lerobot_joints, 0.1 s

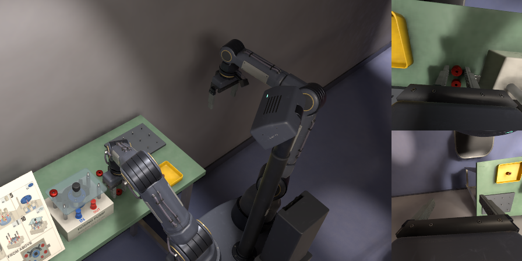R joints -27 6 -15 84 -18 95 11, 396 -243 256, 0 0 -100, 0 100 0, 110. L joints 2 23 7 109 -29 53 26, 425 211 15, 0 0 -100, -4 100 0, 37. Torso joints 433. Base. Camera -464 889 1479, 46 -54 -71, -67 -73 12
{"right_j1.pos": -27.0, "right_j2.pos": 5.6, "right_j3.pos": -15.0, "right_j4.pos": 84.0, "right_j5.pos": -18.3, "right_j6.pos": 94.7, "right_j7.pos": 11.2, "right_grip.pos": 100, "left_j1.pos": 1.6, "left_j2.pos": 23.3, "left_j3.pos": 7.1, "left_j4.pos": 108.8, "left_j5.pos": -28.6, "left_j6.pos": 53.5, "left_j7.pos": 25.6, "left_grip.pos": 34, "t1.pos": 432.9, "forward.pos": 0.0, "left.pos": 0.0, "turn_left.pos": 0.0}

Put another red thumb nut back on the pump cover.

{"right_j1.pos": -26.9, "right_j2.pos": 5.6, "right_j3.pos": -15.0, "right_j4.pos": 84.0, "right_j5.pos": -18.3, "right_j6.pos": 94.7, "right_j7.pos": 11.2, "right_grip.pos": 100, "left_j1.pos": 1.6, "left_j2.pos": 23.5, "left_j3.pos": 7.1, "left_j4.pos": 108.5, "left_j5.pos": -28.5, "left_j6.pos": 53.7, "left_j7.pos": 25.5, "left_grip.pos": 0, "t1.pos": 432.9, "forward.pos": 0.0, "left.pos": -0.1, "turn_left.pos": 0.0}
